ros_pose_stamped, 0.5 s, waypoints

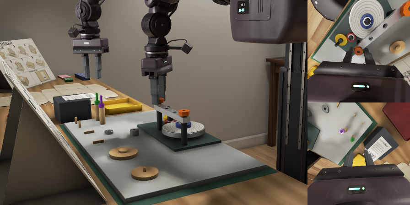R 555 -297 163, 0 0 -100, 71 -70 0, 32. L 436 -31 116, 0 0 -100, 75 66 0, 34. Base. Camera 862 902 342, -39 -89 -23, -91 41 -3
right_pose: {position: {x: 0.5553, y: -0.2970, z: 0.1629}, orientation: {x: 0.923, y: 0.385, z: 0.000, w: 0.000}}
right_gripper: {position: 0.0322}
left_pose: {position: {x: 0.4365, y: -0.0310, z: 0.1157}, orientation: {x: -0.411, y: -0.911, z: 0.002, w: 0.000}}
left_gripper: {position: 0.0341}
base: {forward: 0.0000, left: 0.0000, turn_left: 0.000}

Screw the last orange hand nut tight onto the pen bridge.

right_pose: {position: {x: 0.5556, y: -0.2963, z: 0.1635}, orientation: {x: 0.923, y: 0.385, z: 0.001, w: 0.002}}
left_pose: {position: {x: 0.4368, y: -0.0310, z: 0.1158}, orientation: {x: 0.149, y: -0.989, z: -0.002, w: -0.001}}
base: {forward: -0.0002, left: -0.0001, turn_left: 0.000}
